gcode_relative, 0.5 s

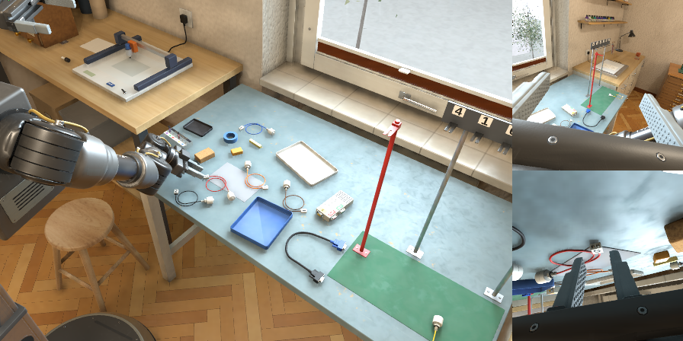R 634 -195 35, 42 -60 -68, 82 57 0, 30. L 371 -40 698, 25 -97 -7, -97 -24 -9, 110. Camera -309 -861 1105, 66 31 -68, 42 -91 0

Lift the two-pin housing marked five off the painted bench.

T1 G91 G1 X6.2 Y-9.3 Z-14.0
